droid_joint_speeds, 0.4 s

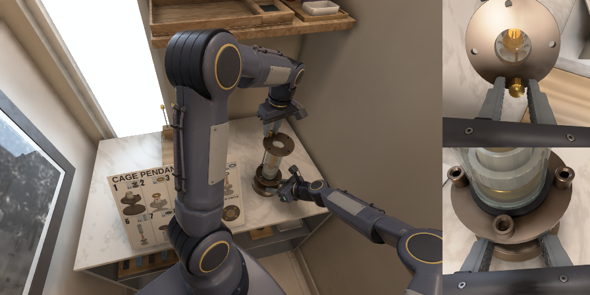R joints -18 91 24 65 4 22 -82, 453 287 767, -8 71 -70, 99 11 0, 50. L joints 2 19 -15 91 -16 65 69, 450 367 1029, 0 0 -100, -98 20 0, 26. Torso joints 531. Base. Head 54 50. Camera 17 63 1541, 38 52 -77, 81 -59 0

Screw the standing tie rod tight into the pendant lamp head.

[0.00, 0.00, 0.00, 0.00, 0.00, 0.00, 0.00, 0.54, -0.19, 0.01, -0.25, 0.01, 0.10, -0.03, 1.50, 0.79, 0.000, 0.000, 0.000, 0.000, 0.00, 0.00]
